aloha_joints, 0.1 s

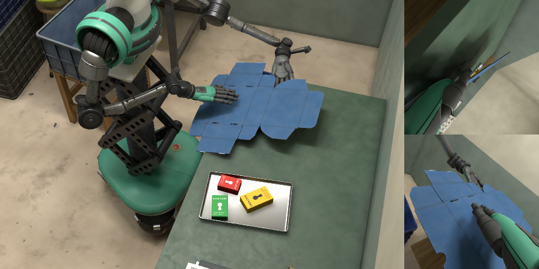R joints -11 23 -33 128 1 -51 11, 357 -16 848, 24 14 -96, 81 51 28, 30, tips 55 104 74, 27 145 95, 4 153 102, -18 145 97, -40 123 85. L joints 49 18 -20 23 125 -91 55, 584 157 964, 2 -75 67, -29 63 72, 29, tips 54 -104 74, 27 -144 97, 4 -154 102, -18 -145 98, -40 -123 85. Torso joints 311. Base. Camera 920 -1360 2409, -27 58 -77, 92 39 -3
[0.861, 0.310, -0.351, 0.393, 2.177, -1.587, 0.966, 0.31, 0.054, -0.104, 0.074, 0.027, -0.144, 0.097, 0.004, -0.154, 0.102, -0.018, -0.145, 0.098, -0.040, -0.123, 0.085, -0.188, 0.406, -0.583, 2.240, 0.018, -0.883, 0.200, 0.32, 0.055, 0.104, 0.074, 0.027, 0.145, 0.095, 0.004, 0.153, 0.102, -0.018, 0.145, 0.097, -0.040, 0.123, 0.085, 0.311, 0.000, 0.000, 0.000]

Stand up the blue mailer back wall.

[0.860, 0.310, -0.351, 0.394, 2.177, -1.586, 0.966, 0.31, 0.055, -0.104, 0.074, 0.027, -0.144, 0.097, 0.004, -0.153, 0.102, -0.018, -0.144, 0.099, -0.040, -0.123, 0.084, -0.185, 0.380, -0.592, 2.169, -0.018, -0.820, 0.205, 0.32, 0.056, 0.104, 0.074, 0.027, 0.146, 0.095, 0.005, 0.153, 0.102, -0.018, 0.144, 0.097, -0.040, 0.123, 0.085, 0.311, 0.000, 0.000, 0.000]
